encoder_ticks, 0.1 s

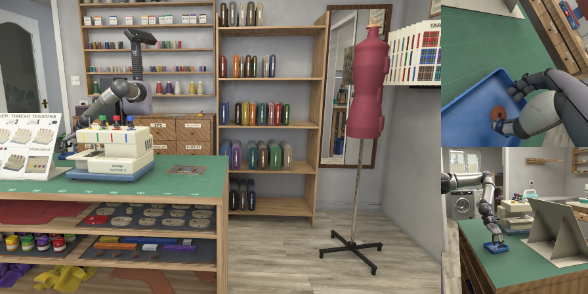R joints 123 73 -88 127 146 -35 -70, -206 -406 32, 0 0 -100, -96 -28 0, 38, tips 13 14 105, 20 64 105, 5 64 105, -8 34 55. Torso joints 791. Base. Camera 722 -1871 388, -7 98 -21, 100 8 0
3450,2874,1048,3489,3713,1654,1249,38,13,14,105,20,64,105,5,64,105,-8,34,55,791,0,0,2048

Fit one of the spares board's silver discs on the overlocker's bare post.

3453,2836,1003,3519,3645,1635,1291,38,12,13,105,20,64,105,5,64,105,-9,34,55,792,0,0,2048
